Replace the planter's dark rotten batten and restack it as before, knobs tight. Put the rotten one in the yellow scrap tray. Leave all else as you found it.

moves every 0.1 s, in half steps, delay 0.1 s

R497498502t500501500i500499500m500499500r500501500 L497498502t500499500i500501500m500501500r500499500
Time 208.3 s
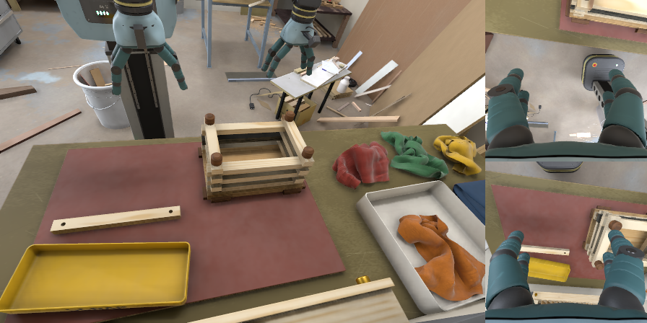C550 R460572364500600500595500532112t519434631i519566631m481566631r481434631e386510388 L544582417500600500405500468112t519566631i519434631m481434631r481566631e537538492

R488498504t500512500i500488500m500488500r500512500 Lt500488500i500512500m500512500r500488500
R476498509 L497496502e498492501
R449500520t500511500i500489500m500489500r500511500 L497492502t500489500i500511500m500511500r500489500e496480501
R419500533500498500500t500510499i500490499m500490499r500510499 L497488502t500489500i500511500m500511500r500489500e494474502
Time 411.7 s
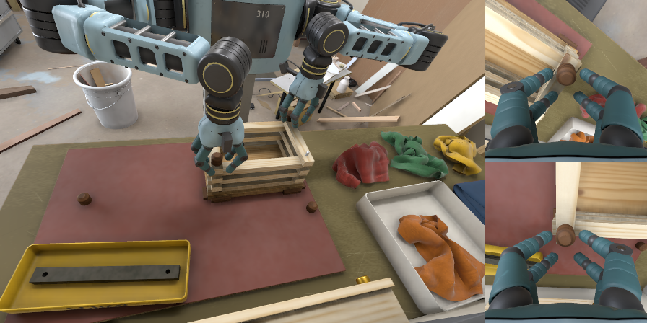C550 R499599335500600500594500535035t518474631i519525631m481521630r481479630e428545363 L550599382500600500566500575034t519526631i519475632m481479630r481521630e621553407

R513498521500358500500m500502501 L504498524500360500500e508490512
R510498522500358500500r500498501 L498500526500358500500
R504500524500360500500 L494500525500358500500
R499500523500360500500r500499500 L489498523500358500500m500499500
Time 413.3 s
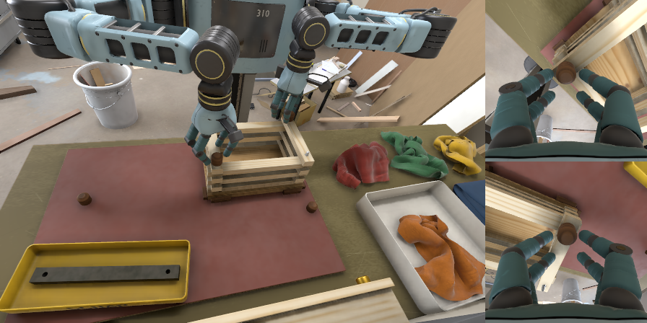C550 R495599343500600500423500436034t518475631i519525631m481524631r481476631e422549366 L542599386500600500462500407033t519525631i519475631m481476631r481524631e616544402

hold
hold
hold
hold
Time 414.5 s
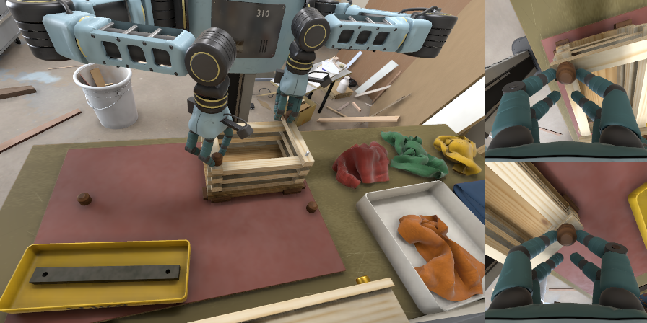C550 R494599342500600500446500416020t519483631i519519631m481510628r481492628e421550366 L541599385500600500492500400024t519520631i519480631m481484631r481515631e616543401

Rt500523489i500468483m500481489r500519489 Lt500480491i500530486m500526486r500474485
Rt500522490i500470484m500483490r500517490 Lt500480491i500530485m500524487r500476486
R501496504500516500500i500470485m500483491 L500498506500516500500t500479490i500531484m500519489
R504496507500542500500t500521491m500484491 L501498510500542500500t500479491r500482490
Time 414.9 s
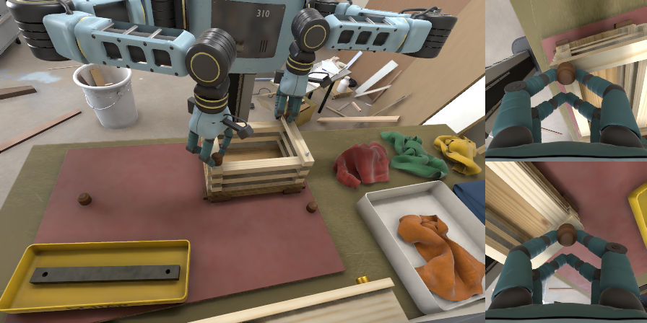C550 R494599342500600500445500416018t519484631i519518631m481506627r481496627e421550366 L541599385500600500491500400018t519517630i519482630m481495626r481505626e616544401

R508496512500574500500 L503498514500574500500
R513496513498602501500 L506498519500602500500m500518490e506504506
R517496513498620501500t500520491i500471486r500516491 L509498520500618500500
R518498511498626501500i500472486m500485492r500515492 L513498519500626500500
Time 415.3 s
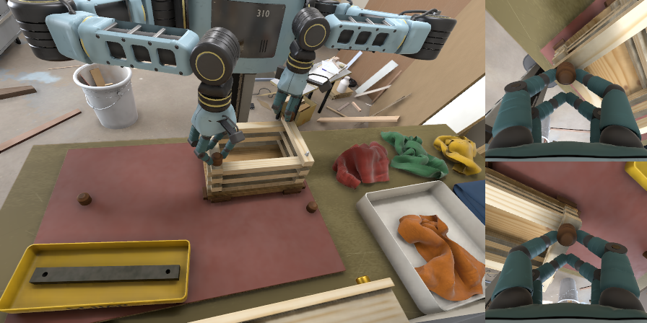C550 R495599343500600500413500450018t518484631i519518631m481506627r481496627e422550365 L542599387500600500447500415018t519517630i519482630m481495627r481505627e616545402

R519498506499628498500 L516498516500628500500
R520496502499628498500 L519498513499628498500
R520496497500630500500e521490493 L520498508497628499500
R519496494500630500500t501519492i499473487m500486492r500514492e521490493 L520498504500628500500
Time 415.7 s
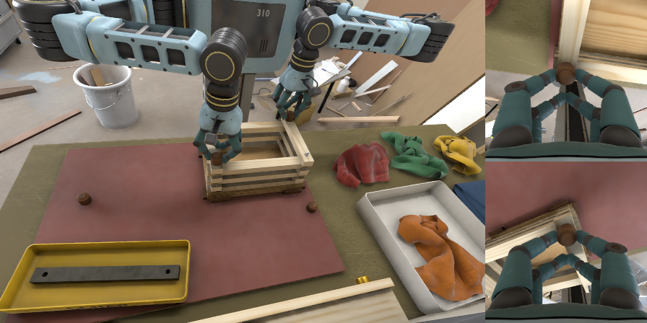C550 R499599344500600500403500526018t518484631i519518631m481506627r481496627e425549364 L545599389500600500403500477018t519516630i519482630m481495627r481505627e619547404

R516496490500630500500e519490494 L521498499500630500500
R513498489498628501500e515494495 L520498495500630500500t499482493i500527487m500515492r500485492
R510498486498628501500i499474487m500487493e518490496 L518498492500630500500t499488496i500519493m500506497r500493497
R508496485498628501500t500518492r500513492 L515498489500630500500t499487495i500521491m500509495r500491495e508506512
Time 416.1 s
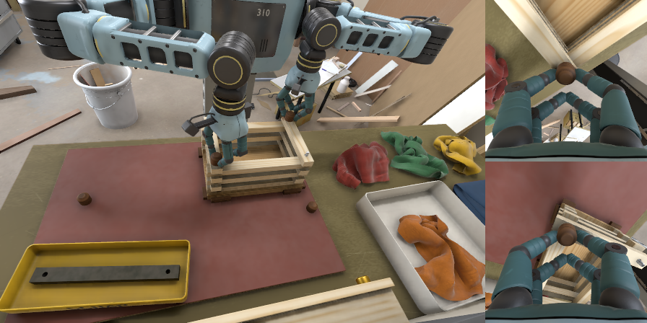C550 R502599341500600500450500587018t518484631i519518631m481506627r481496627e428548363 L549599389500600500415500553018t519516630i519482630m481495627r481505627e622549408

R503496484500630500500i499474488r500513493 L510498486499630498500t499485494i500524489m500512494r500488493
R499496484500630500500i499474488 L507498483498630501500t499482493i500527487m500515492r500485492
R496496487500606500500 L502498487498606501500t499480492i500530485m500517490r500483490
R496496495498564501500t502519492i499473487m500486492r500514492 L500498494500564500500t499480491i500531484m500518489r500481489
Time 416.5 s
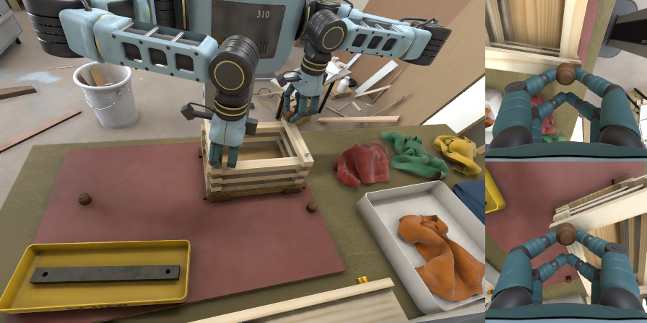C550 R502599338500600500525500597018t517484631i519518631m481506627r481496627e430546363 L551599386500600500476500597018t519517630i519482631m481494627r481505627e623551409

R494498502498528501500
Ri499476488m500486493 Lr500482489
Ri499477489m500487493r500513493
Rt501518493i498478489
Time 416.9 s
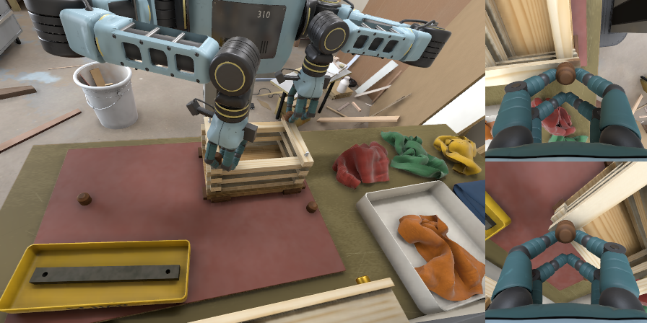C550 R503599336500600499543501590016t518484631i519516631m481507627r481496627e430546363 L551599385500600500494500600018t520517630i519482631m481495627r481505627e623551409

Ri498478490m500488494
Rt501517493i498478490r500512494
Ri498479490m500489494r500511494 L493498504
Ri498480490 Li501531484
Rt501516494i498480491m500489495 L493496504i501531484
Ri498480491 Li501531483
Ri498480491r500510495 Li501531483
Ri498481491m500490495 Li502531483
R495498504i497481492 Li502531483
Ri497481492 Li502531483
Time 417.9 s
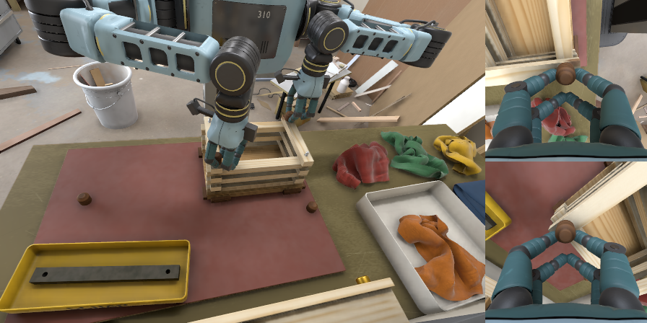C550 R503599336500600499543501590016t518484631i519516631m481507627r481495627e430546363 L551599385500600500494500600018t520517630i519482631m481495627r481505627e623551408

Ri497481492 Li502531483
Ri497481491 Li502531483
R497498503i497481491 Li502531483
Ri497480491 Li502531483
Ri497480491
Rm500491495r500509495 Lm500517489r500483489
hold
R497498503t501515494r500508495 Lm500516489r500484489
Rm500492495 Lr500485489
Lm500515489
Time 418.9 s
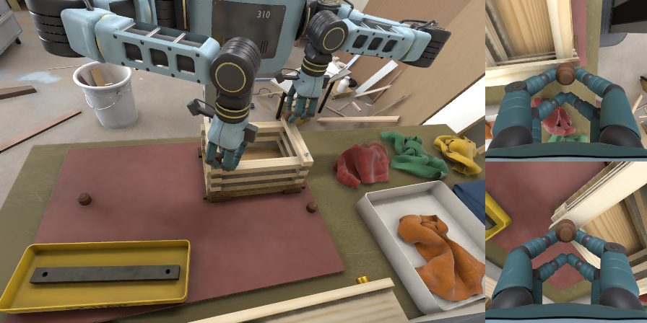C550 R503599336500600499543501590015t518485631i519516631m481507627r481495627e430546363 L551599385501600500494500600018t520517630i519482631m481495626r481505627e623551408

Rt501515494m500493495r500508495 Lr500486489
Rt501510496i500487494m500496497r500504497 Li500532483r500485490
R494496508t500502499i500497499m500501500r500498500 Lm500515491
R492496509500498500500t500498500i500502500m500504501r500495501 Lr500484491
R492496509t500497500i500504500m500506501r500493501 Lm500516491
R492498509500490500500t500494500i500507500m500509502r500489502 L495498504498504501500r500483491
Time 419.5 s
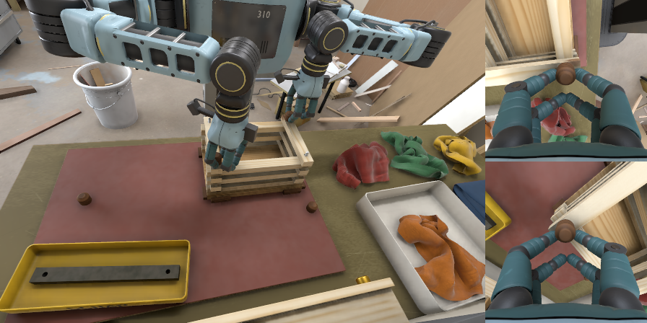C550 R503599336500600499543501590020t518482631i519518631m481509627r481493627e430546363 L551599385500600500494500600018t520517630i519482631m481495625r481505625e623551408

R495498510500468500500t501493500i500509500m500512503r500486503
R498498513500444500500t501493499i500505500m500511503r500487503 Lm500517491
R501498515500418500500t501497500m500509502 Lr500483490
R499500517500402500500t500500499r500494501
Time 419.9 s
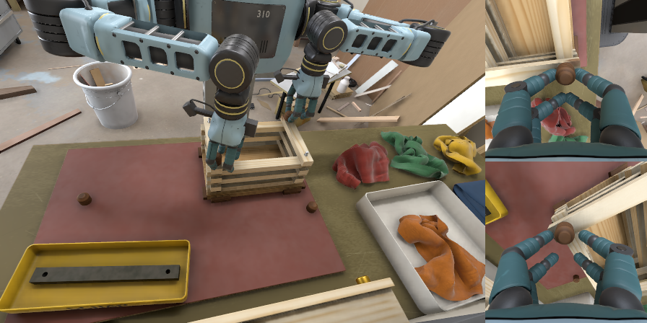C550 R503599338500600499522501597035t519474631i519525631m481521630r481479630e430546363 L551599385500600499494501600018t520516630i519482631m481495626r481505626e623551408

R496500520500394500500t500502500m500503501r500497501 Li504532483m500518490r500482490
R494500519500404500500 Li504532483
R494498513500436500500 Li504532483
Li504532483
